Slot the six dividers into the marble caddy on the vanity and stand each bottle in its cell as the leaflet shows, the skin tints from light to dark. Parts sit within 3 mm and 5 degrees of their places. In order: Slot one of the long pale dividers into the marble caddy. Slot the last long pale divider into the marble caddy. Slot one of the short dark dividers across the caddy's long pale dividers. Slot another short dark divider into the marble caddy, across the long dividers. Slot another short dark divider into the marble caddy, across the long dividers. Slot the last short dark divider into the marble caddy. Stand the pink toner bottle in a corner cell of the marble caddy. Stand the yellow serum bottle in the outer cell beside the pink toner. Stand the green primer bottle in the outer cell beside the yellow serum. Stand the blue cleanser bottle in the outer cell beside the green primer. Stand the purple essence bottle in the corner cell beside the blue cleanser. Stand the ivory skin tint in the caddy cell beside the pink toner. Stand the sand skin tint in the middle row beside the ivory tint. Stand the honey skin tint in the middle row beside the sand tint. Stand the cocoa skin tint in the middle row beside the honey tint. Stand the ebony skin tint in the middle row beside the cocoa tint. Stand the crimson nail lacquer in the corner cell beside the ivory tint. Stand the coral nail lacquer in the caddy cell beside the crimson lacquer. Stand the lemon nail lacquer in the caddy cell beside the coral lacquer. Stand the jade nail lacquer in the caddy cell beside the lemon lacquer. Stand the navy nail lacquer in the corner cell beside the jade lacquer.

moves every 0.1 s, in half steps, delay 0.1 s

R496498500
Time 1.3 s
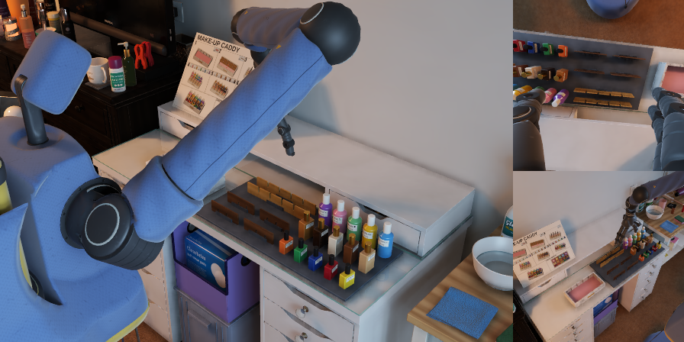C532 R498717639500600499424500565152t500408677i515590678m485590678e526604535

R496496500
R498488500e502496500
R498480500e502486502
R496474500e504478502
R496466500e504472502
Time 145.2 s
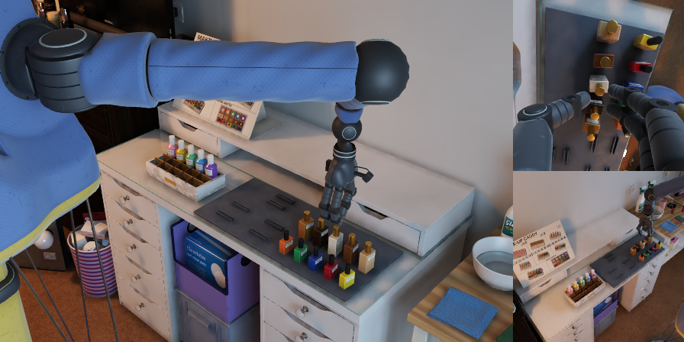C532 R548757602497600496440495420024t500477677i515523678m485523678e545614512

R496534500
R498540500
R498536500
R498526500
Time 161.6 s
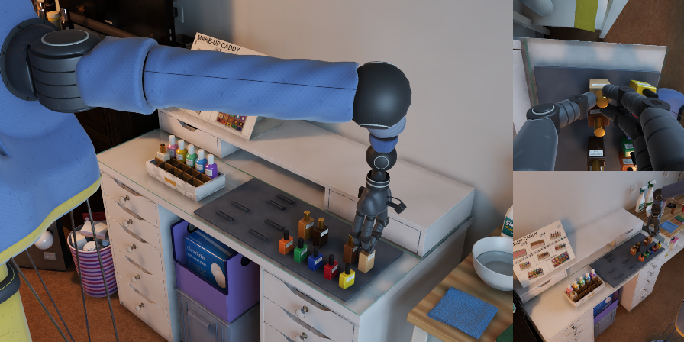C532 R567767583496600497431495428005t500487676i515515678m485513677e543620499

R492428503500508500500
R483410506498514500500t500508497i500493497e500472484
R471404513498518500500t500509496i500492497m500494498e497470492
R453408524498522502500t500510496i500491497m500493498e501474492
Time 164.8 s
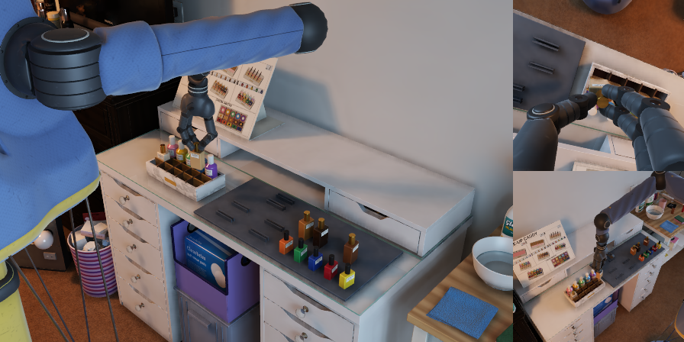C532 R442743682494600503412493547004t500487676i515514678m485512677e518623601

R428508577502522500500e435526570
R428514575502522500500e433528566
R433518572502522500500e431524564
R437520568502520498500
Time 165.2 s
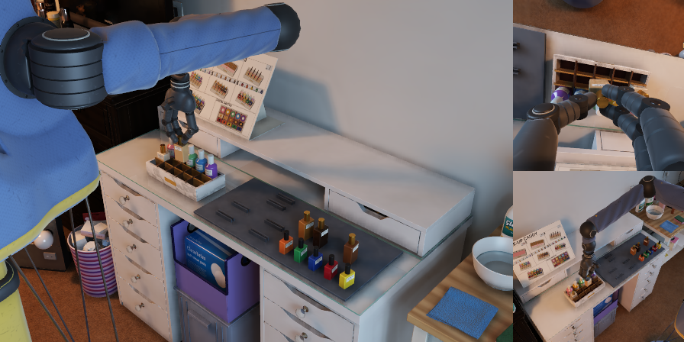C532 R427746699494600504421493561004t500487676i515514678m485512677e503628617

R453520550502516498500
R467518531502510500500
R484512515
R494506503
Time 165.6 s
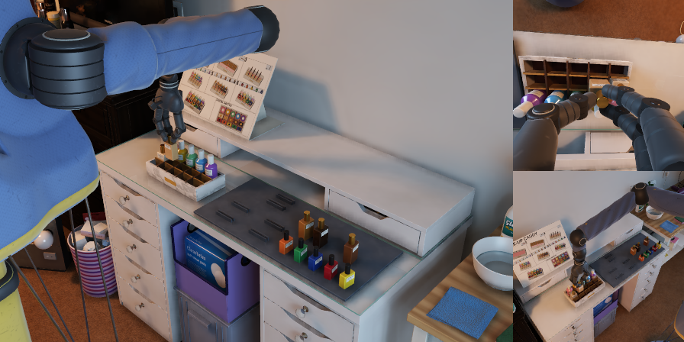C532 R418751710495600504428493569004t500487676i515514678m485512677e491632628

hold
R498498498502500500500
hold
hold
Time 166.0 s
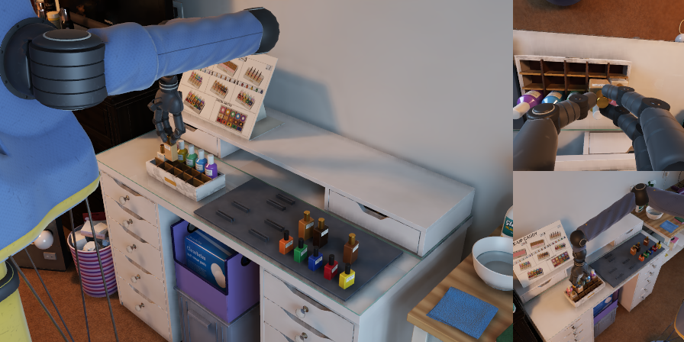C532 R418752710495600505428492569004t500487676i515514678m485512677e491633628

hold
hold
hold
R496498498
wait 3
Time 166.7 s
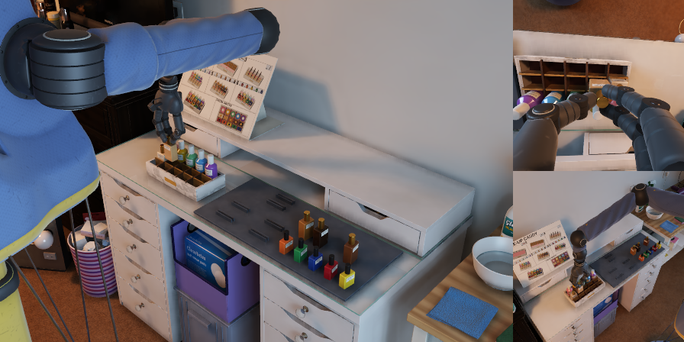C532 R418752709495600506428492569004t500487676i515514678m485512677e491633628

R500506502
R504514504498498498500
R502524502
R498532500
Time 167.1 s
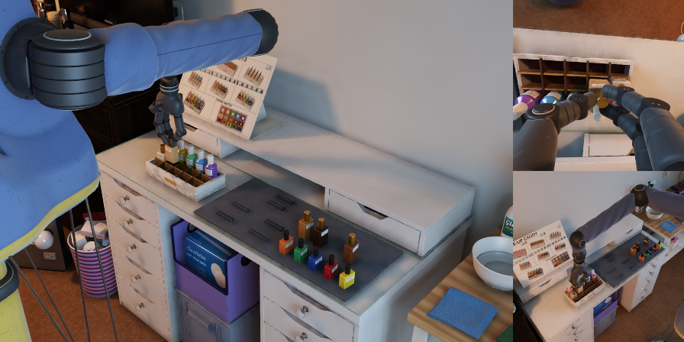C532 R419754710495600505427493568004t500487676i515514678m485512677e490634628

R498538498
R500540500
R500534500
R498524498
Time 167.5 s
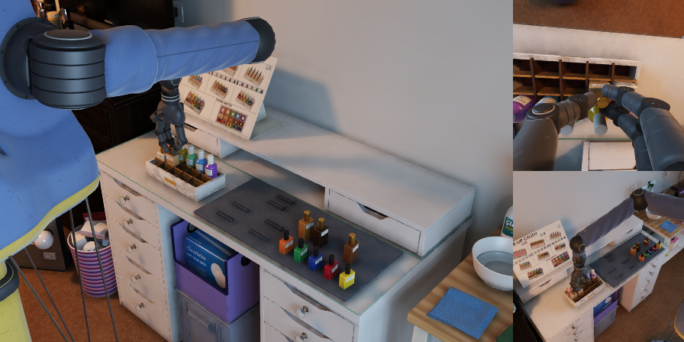C532 R419764710495600504427494568004t500487676i515514678m485512677e489640628

R496512498
hold
hold
hold
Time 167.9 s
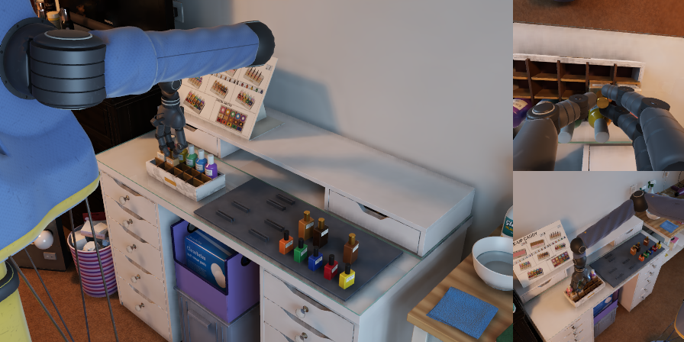C532 R419766710495600505427493568003t500487676i515514678m485512677e488642628

Rt500509496i500493497m500494498
Rt500502498i500498498m500499499
Rt500495500i500503500m500504501
Rt500493501i500505501m500506501
R498500500t500493501i500505501m500507501
Rt500496501i500504501m500505501
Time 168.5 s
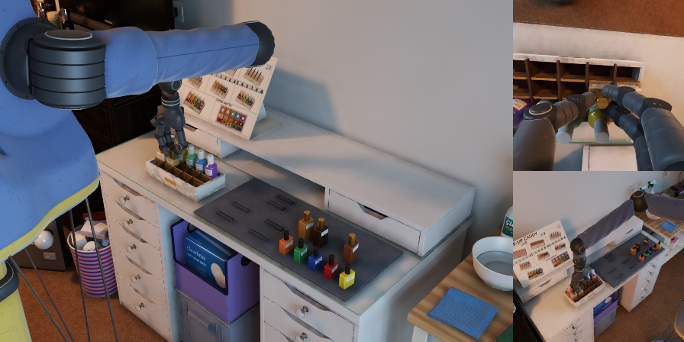C532 R419766710495600505427493568010t500483676i515516677m485515677e488642628

R498486500t500499500i500501500m500502500e500490502
R496468498e502478504
R501454492500498500500m500499500
R506448482500492500500
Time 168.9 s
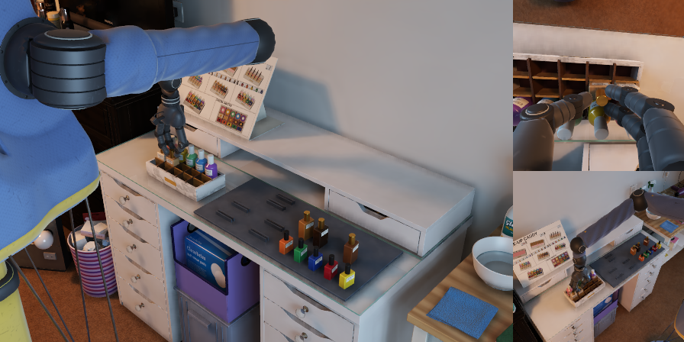C532 R419763710495600505427493568017t500480676i515519678m485519678e489639628

R519444466500486500500
R536446445498478500500
R551454433498472500500
R563466430498470500500e564462446
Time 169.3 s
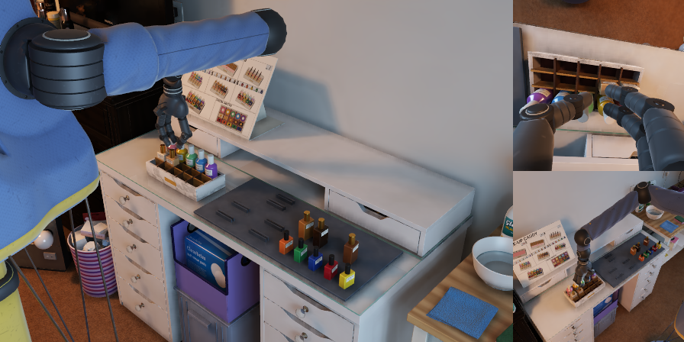C532 R424752702495600505420493560017t500480676i515519678m485519678e497632623

R571478431498470500500
R577486437498470500500
R582494440498470500500
R584498442498472500500e555484433
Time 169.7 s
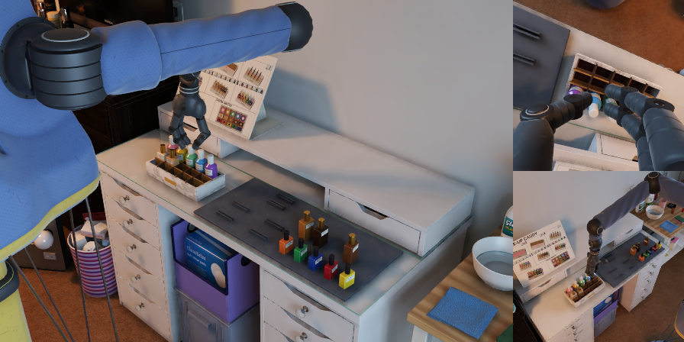C532 R439747687494600503409493540017t500480676i515519678m485519678e512625608

R584500442498472500500e551482433
R584502444498470500500e547484434
R584504444498470500500e545488430
R584504444500472498500e543486428
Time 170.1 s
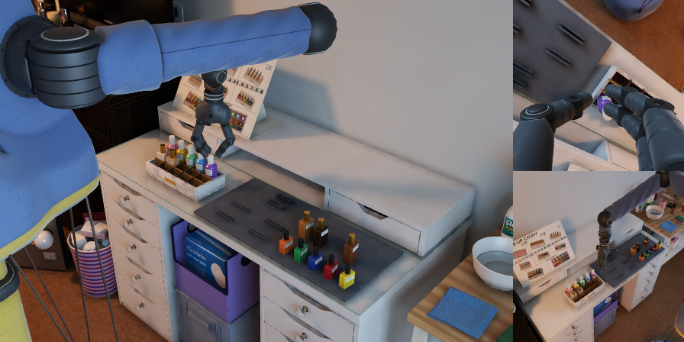C532 R458747674494600501402494519017t500480676i515519678m485519678e524621593

R586504444500472498500
R584504444498470500500
R584502444498470500500
R584504442500472498500e533490431
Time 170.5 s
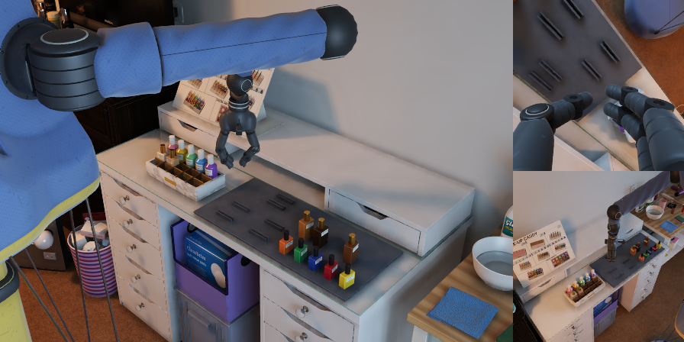C532 R478749662494600500400494496017t500480676i515519678m485519678e532618576

R582502440500472498500e529484431
R579500437500470498500e527486428
R579502435500470498500e523488428
R579502435500472500500
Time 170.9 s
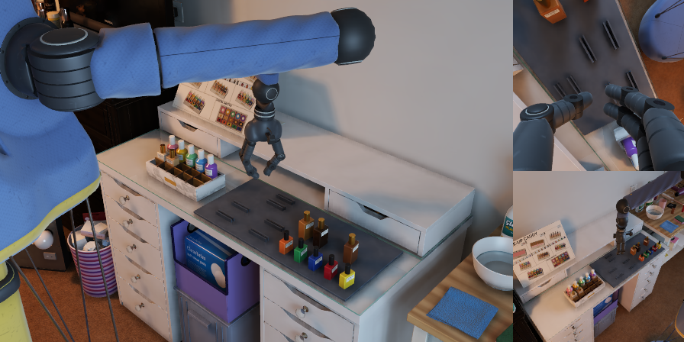C532 R496750648494600499404494473017t500480676i515519678m485519678e539614560

R577502435498472500500
R575506433498470498500
R573510435500470498500e513498435
R568514438500472498500e510498443
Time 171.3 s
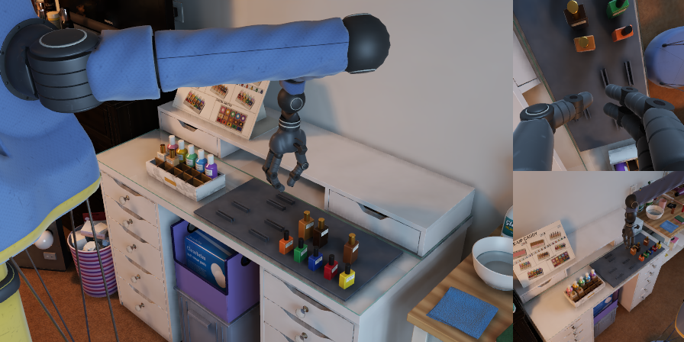C532 R514751633495600497412494452017t500480676i515519678m485519678e543613543

R556518447500478498500e506500456
R540520464500484498500e505506470
R524514476498490498500
R507504491
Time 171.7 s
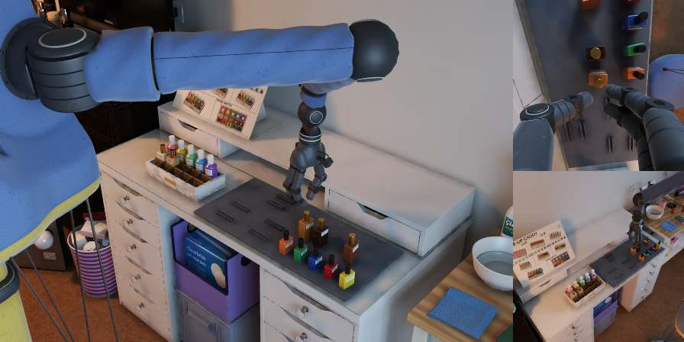C532 R527756622496600497422495438017t500480676i515519678m485519678e544612533

R498498500500500500500
hold
hold
hold
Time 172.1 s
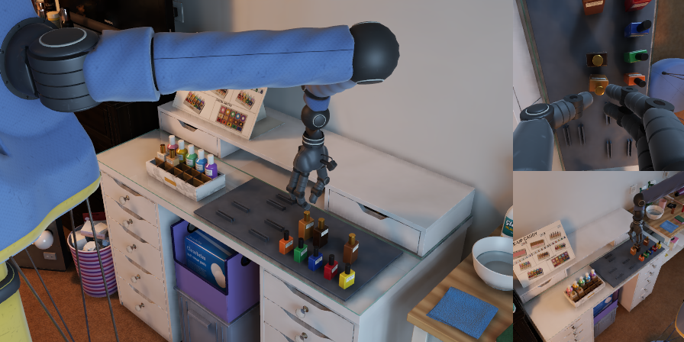C532 R528757620496600496423494436017t500480676i515519678m485519678e544613532

hold
R498496500
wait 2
R498514500t500498500i500502500m500502500
R498534500
R498540500m500502500
R498536498
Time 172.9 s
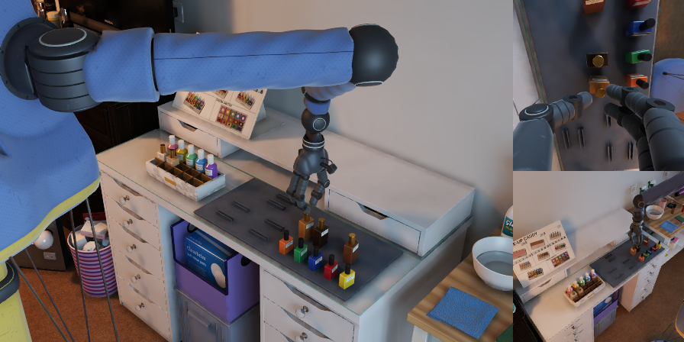C532 R528761620496600496423494436019t500478676i515520678m485520678e544615533

R498526498
R496514500e500524500
R496504500
hold
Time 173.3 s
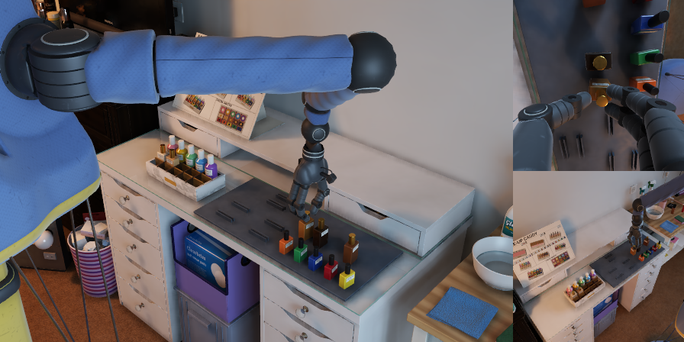C532 R528767621496600496423494436020t500478676i515521678m485521678e544619535

hold
hold
Rt500503500i500496500m500496500
Rt500504500i500495500m500495500
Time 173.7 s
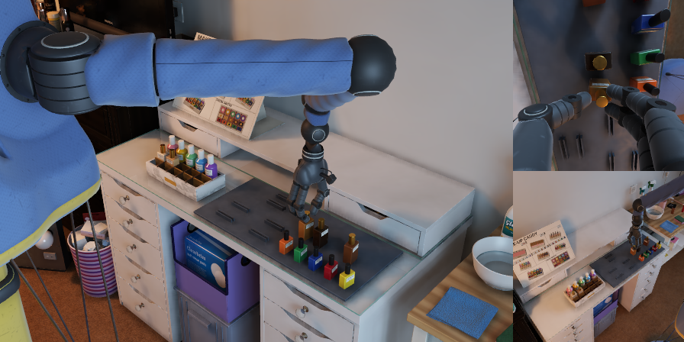C532 R528767620496600497423494436020t500478676i515521678m485521678e544620534

Rt500504500i500495500m500495500
Rt500504500i500495500m500495500
Rt500504500i500495500m500495500
Rt500504500i500494500m500495500
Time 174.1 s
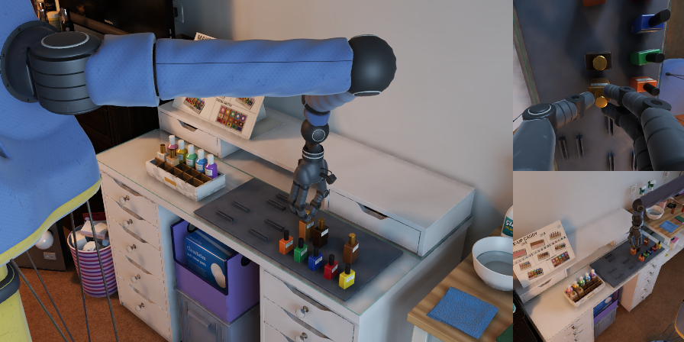C532 R528768620496600496423494436010t500483676i515515678m485515678e544620534

Rt500499500i500500499m500495500
Rt500501500i500498499m500499500
Rt500506498i500495498m500497498
Rt500510496i500492497m500495497
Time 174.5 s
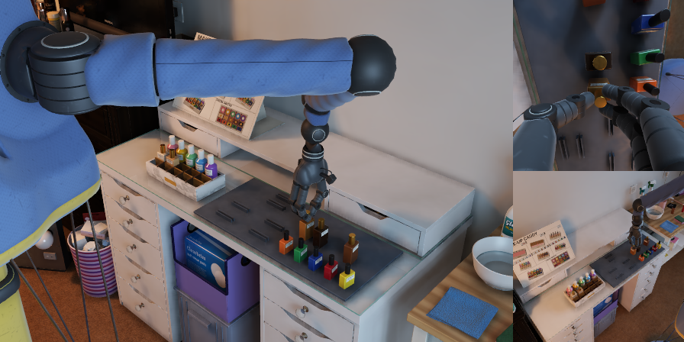C532 R528767620496600497423494436007t500483677i515514678m485512679e544620534

R498494500
R496480502500502500500t500508497
R490462503500504500500
R477452512500512500500
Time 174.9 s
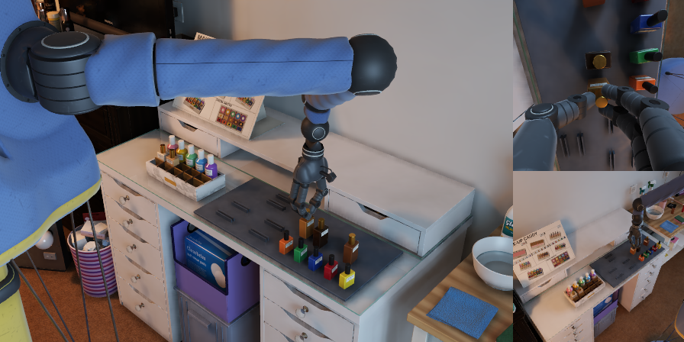C532 R528765621496600497422494437004t500485676i515513678m485511677e544619534

R459448524500520500500i500492497m500495498
R438452542500528500500t500509496i500491497m500494498
R422458555498532500500t500510496i500490497m500493498e492494556
R413468562498532500500t500511495i500490496m500493497e489496569
